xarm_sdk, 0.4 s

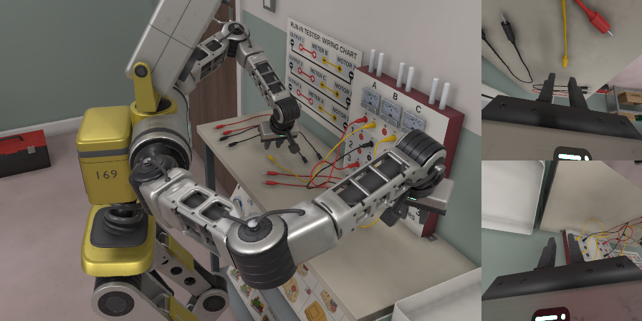R 522 -300 234, 29 37 -88, -79 61 0, 23. L 368 306 60, -7 57 -82, -99 -11 0, 26. Base. Camera 111 -972 798, 10 85 -52, 99 -13 -1
right.set_servo_cartesian([522.4, -299.9, 233.7, -179.8, 28.0, -127.6])
right.set_gripper_position(181)
left.set_servo_cartesian([368.3, 305.9, 60.2, 179.9, 34.9, -83.5])
left.set_gripper_position(204)
base.move(0.0, 0.0, 0.0)

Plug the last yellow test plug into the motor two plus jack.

right.set_servo_cartesian([522.3, -299.9, 233.9, -179.8, 28.0, -127.6])
left.set_servo_cartesian([367.2, 308.7, 32.8, 179.9, 34.9, -85.8])
